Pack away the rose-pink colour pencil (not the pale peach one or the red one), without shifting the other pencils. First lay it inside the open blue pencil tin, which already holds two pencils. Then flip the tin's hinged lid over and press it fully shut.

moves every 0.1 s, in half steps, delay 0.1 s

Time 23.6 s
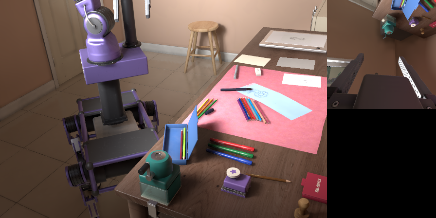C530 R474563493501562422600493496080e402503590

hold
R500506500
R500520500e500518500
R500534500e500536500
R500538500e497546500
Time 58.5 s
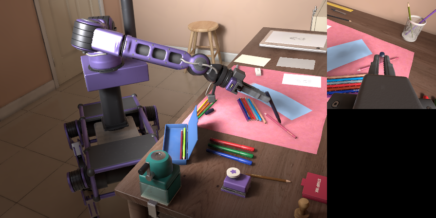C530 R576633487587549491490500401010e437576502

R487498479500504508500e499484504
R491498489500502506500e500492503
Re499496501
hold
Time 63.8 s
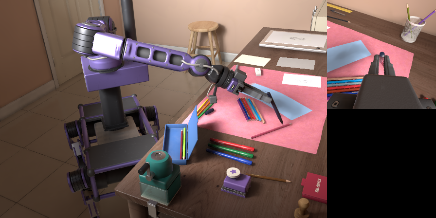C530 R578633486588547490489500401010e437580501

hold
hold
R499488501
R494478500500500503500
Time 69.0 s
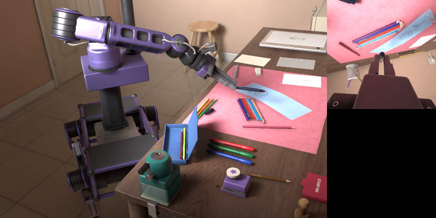C530 R555635518579562497529468590010e422568504

R500526572476474499500e521512495
R499526574477474498500e523508497
R499526574477476498500
R499530574477476498500
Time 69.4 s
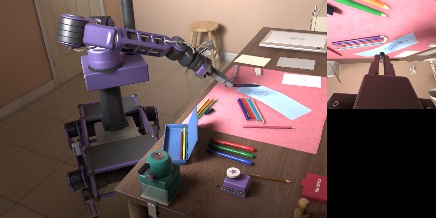C530 R555641534580560501511484598010e426572503

R500536572479478496500
R499542568482482496500
R498546554489490497500
R498546537e527542495
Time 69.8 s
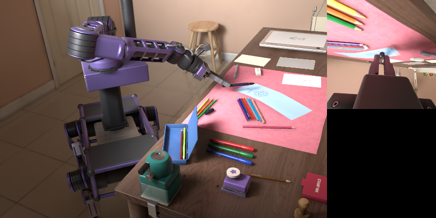C530 R555649549581559504496499600010e432582500

R499536518
R499522507
R500510500499500501500
R500504500
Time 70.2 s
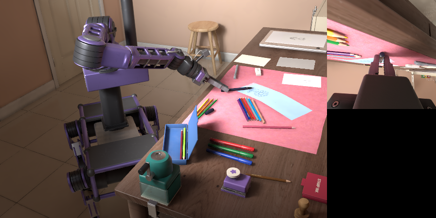C530 R555656552581558504495500600010e436589500

hold
hold
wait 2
R500500500500500500510
R500500500500500500508
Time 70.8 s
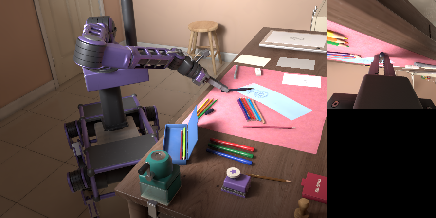C530 R555656552581559503495500600010e437589500

hold
hold
R500496500
R499484499
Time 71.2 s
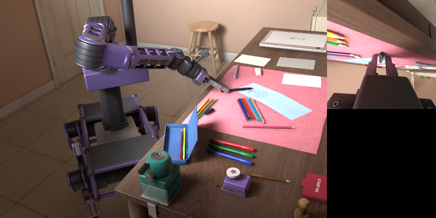C530 R555656552581559503495500600018e437589500

R496470499
R494460497
R497458489
R502462455500504503500
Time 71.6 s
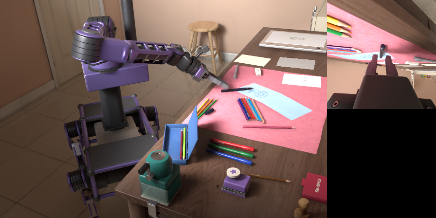C530 R554650552581559503495501600018e435583500

R508470422500508506500
R512478404502508507500
R513488396500510508500
R513492394500510508500
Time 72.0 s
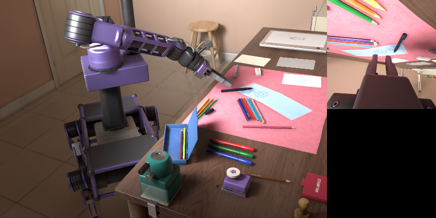C530 R555644538579562500500500600018e432568504

R515492395500510508500
R515492395500510508500e527444529
R516496396500510506500e519484510
R516508402499510504500e505528486
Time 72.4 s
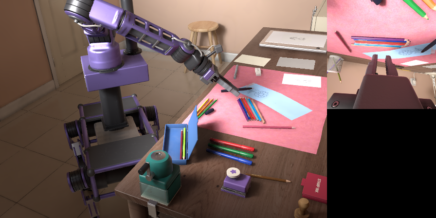C530 R559642512574567494508500600018e436554510

R518518406499508504500e499558472
R519528413500506503500e498578465
R517534419501506501500e499586466
R514532436e499578475
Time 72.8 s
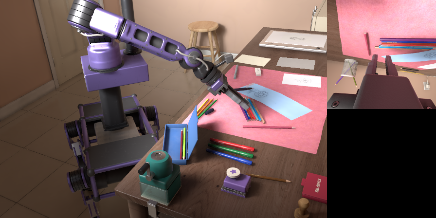C530 R563645495572568491513500599018e437564506

R512524456499504501500e500562483
R507512476e503534491
R503504491e501506499
hold
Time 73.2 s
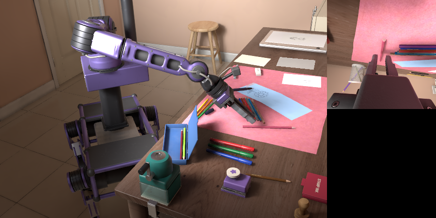C530 R566651485571569489515500599018e437578501

hold
R503508503e500514497
R506516503e500528494
R504522501501502499500e500528494
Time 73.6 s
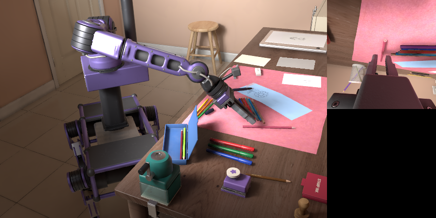C530 R566651485571569489515500599018e437578501

R501520501e498522496
R499520501500500500500e498522496
R500516500e500518497
hold
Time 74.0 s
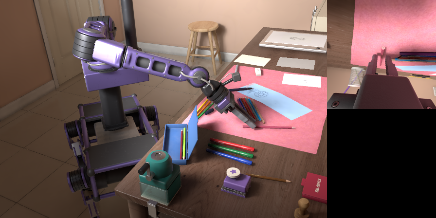C530 R566656485572569488516500599018e437584500

hold
R500502500
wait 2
R500500500
R500498500500500500491
R500498500500500500491
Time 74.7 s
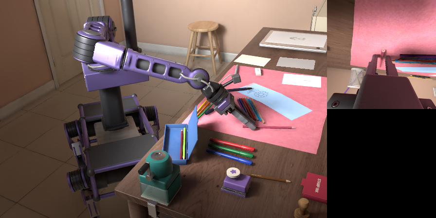C530 R566657485572569488516500599018e437585500

hold
R500498500500500500495
hold
R500500500
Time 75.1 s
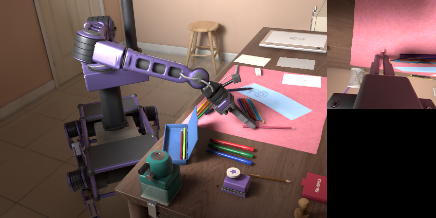C530 R566656485572569488516500599008e437585500

R500498500
R500488500
R497474500e500466506
R492454500500504500500e497440511
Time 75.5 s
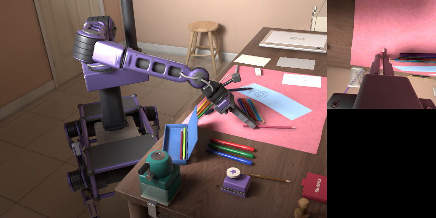C530 R566655485572569488516500599007e436584500

R483436500500510500500e488430516
R469428498500520500500e476426519
R457430495500528500500e468428522
R453434497500534500500e468438522
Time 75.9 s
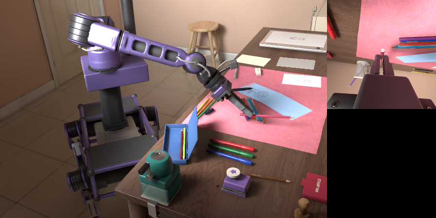C530 R562643485571569483524500597007e434570503

R452444495500536500500e464462515
R450454494500536500500e466472512
R449464495501534501500e473472513
R449472495500534500500
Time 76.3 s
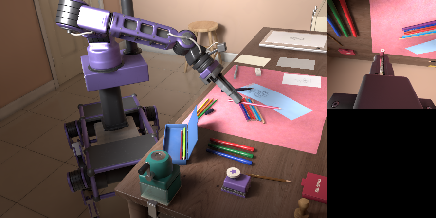C530 R552631484564568465548500588007e426560507

R448480494500536500500
R448488494500536500500
R446490495500536500500
R446496495500536500500
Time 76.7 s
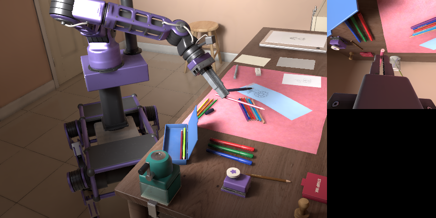C530 R540626483553569450569500573007e423554510

R445500497501536501500
R445500494501534501500
R445500494500534500500
R445502494500536500500e503490506
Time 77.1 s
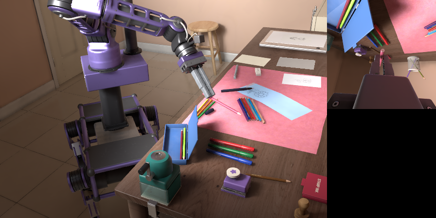C530 R528625482538569438585500552007e422550513

R445500494500536500500e504494504
R445500497500534500500
R445502497500534500500
R445506494501536501500
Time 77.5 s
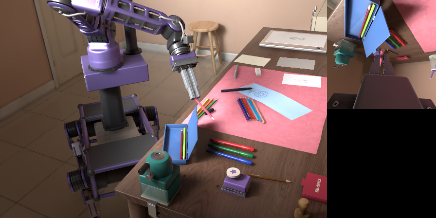C530 R516625481521569430596499529007e422548514

R448514494500536503500
R449536495499532501500
R456558497500526500500
R467572496500518500500
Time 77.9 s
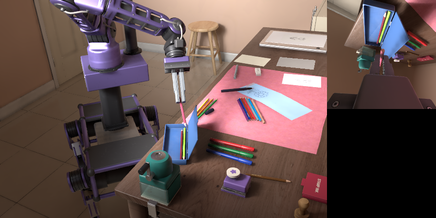C530 R505629479502568427600500503007e424547514

R479572499500510500500e515544473
R486556500500506500500
R492536500
R497518500500502500500
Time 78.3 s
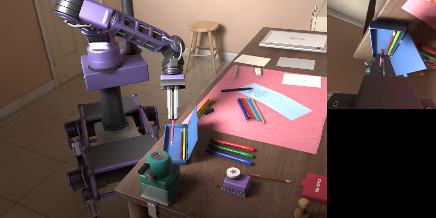C530 R499643479495568427600500493007e427555509

hold
hold
hold
R499508499
R499518499
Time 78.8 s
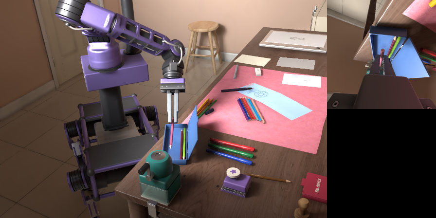C530 R499645479495568427600500493007e428557509

R500528497
R500532497
R501528499
R501522501
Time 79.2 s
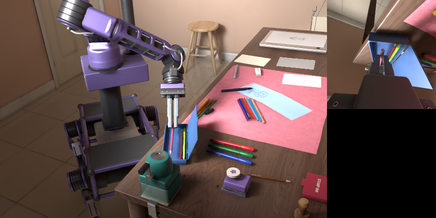C530 R499652478494568427600500492007e430561507

R500516500
R499514501500500500510
R499510501501500501507
R500504500
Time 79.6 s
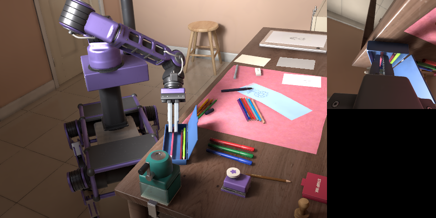C530 R499655478495568427600500492008e431563506

hold
hold
hold
R501488501
R502474504
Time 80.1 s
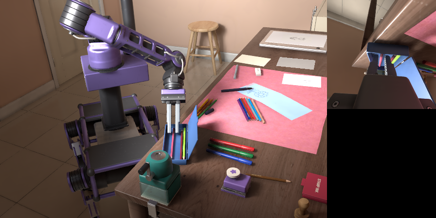C530 R499655478494569428600501493014e431563506

R503454514499498499500
R508442527499496499486
R518450553500492500500
R533466576500484500500e521480512
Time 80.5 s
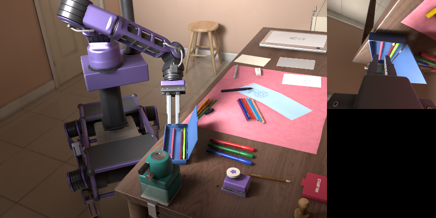C530 R500646481496568427600500494010e429557509

R552478575500478500500e534490508
R569486561500474500500e540502502
R587494534500470500500e529548478
R592500505500468500500e510604455
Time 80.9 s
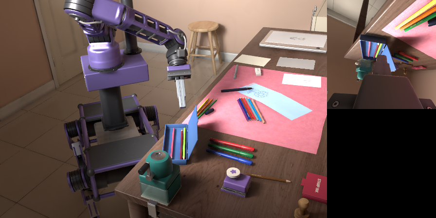C530 R510641496507568427600500509000e436554511

R579504476500476500500e502608458
R557504458499488499500e498578473
R529502447499498499500e501528493
R506502445500506500500e499498501
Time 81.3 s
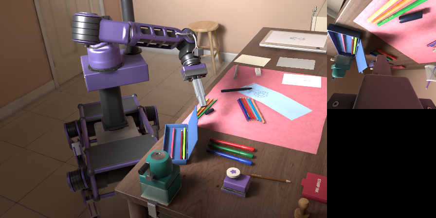C530 R527641493519568430597500526000e437573503

R495500453500508500500e500484506
R496502466499506499500e500482506
R497500483499504499500
hold
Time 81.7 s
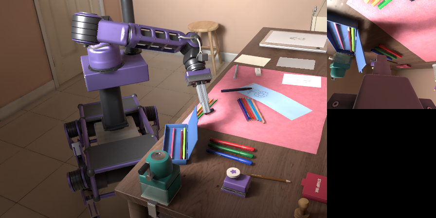C530 R527641483515568428598500521000e437571503

hold
hold
R487498502500504500500
R473496502500508500500
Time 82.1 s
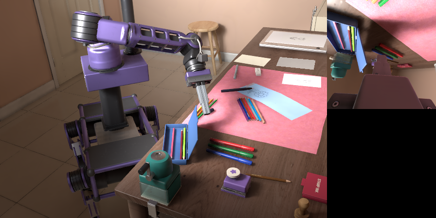C530 R527641483515568428598500520000e437571503

R462490499500510500500
R456486497500514500500
R455484495500514500500
R455484492500514500500e473490502
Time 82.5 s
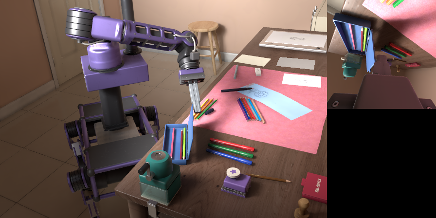C530 R519639483509568427599500512000e433568504

R450488488501514501500e470494502
R454494484501514501500e473496502
R473498488500508500500
R490500496
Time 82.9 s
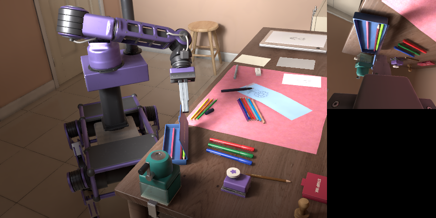C530 R509637480501568427600500502000e427566505

hold
hold
R481508485500506500500
R463516470500512500500
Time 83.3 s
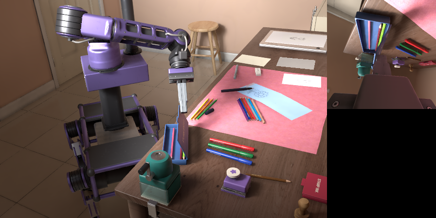C530 R508637479501568427600500502000e426566505

R455526460500512500500
R458534457500510500500e472522495
R466540451
R479544452e489512497
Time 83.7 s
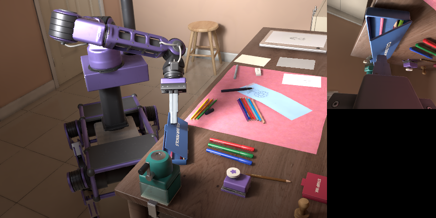C530 R499643470495568427600500493000e421569504

R492538465e510494501
R501530476e514496500
R503524489
R500520497
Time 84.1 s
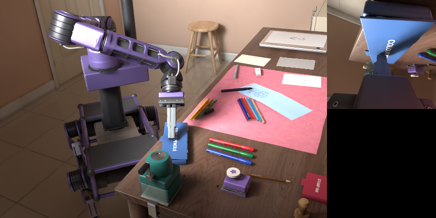C530 R498651463495568427600500493000e421570504

R500522503501500501500
R500524503
hold
hold
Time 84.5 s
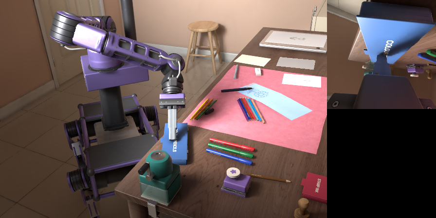C530 R498651463495566425600500493000e422570503

R497514503
R497502503506500500540
R497476503506500500540
R499450504503500500540
R502434518500500500540
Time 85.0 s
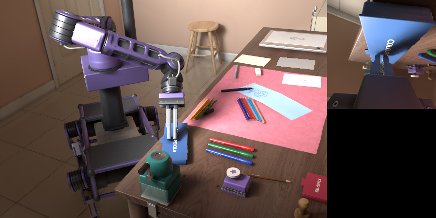C530 R498650463495568427600500493013e421569504

R502434532500500500540e493462516
R502438538500500500538e493466516
R502448535e496468516
R503464528e500476511
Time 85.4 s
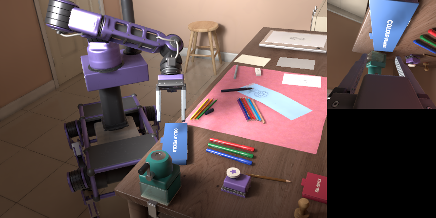C530 R498636469495568427600500493071e419560508

R502476518e502486507
hold
hold
R500500500
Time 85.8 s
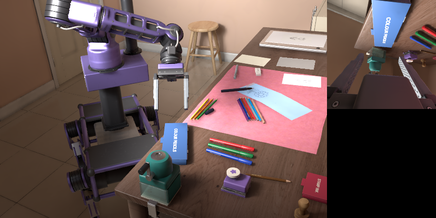C530 R498630473495568427600500493080e419557509

hold
hold
hold
hold
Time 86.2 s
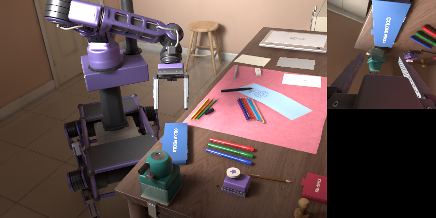C530 R498630473495568427600500493080e419557509

hold
hold
hold
hold
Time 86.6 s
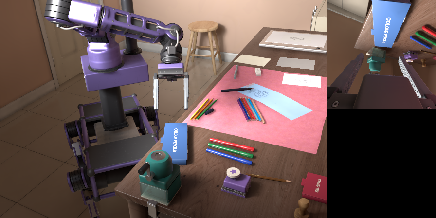C530 R498630473495568427600500493080e419557509

done
